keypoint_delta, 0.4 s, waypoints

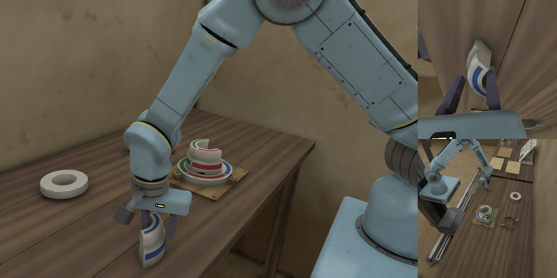R -76 423 564, 0 100 0, -99 0 11, 42. Base. Camera 1238, 4 37 93, 99 -10 0

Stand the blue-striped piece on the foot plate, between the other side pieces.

R500499500460500504540500496
